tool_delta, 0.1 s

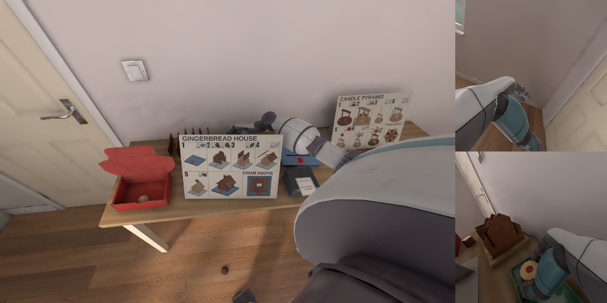R 23 702 667, -52 72 -46, -65 0 76, 38, tips 21 18 153, 21 98 155, 8 54 93. L -646 431 28, -38 57 73, 89 0 46, 119, tips 21 14 152, 30 -130 154, 6 -130 154. Base. Camera 1507, 0 76 66, 100 0 0

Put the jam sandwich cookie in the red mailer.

R498500502500500500499t500499500i500500500m500500500 L500500500t500500500i500500500m500500500 B500500500
